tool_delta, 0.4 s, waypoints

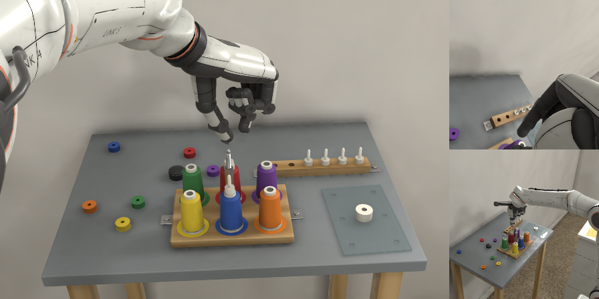R -5 470 769, 6 100 5, 79 -8 61, 4, tips 21 49 176, 22 86 178, 9 63 97, -15 58 86, -32 57 78. Camera 627, -3 55 83, 100 5 0

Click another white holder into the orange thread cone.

R493564522499502469501t500499501i499500499m500499508r500499506l501499505
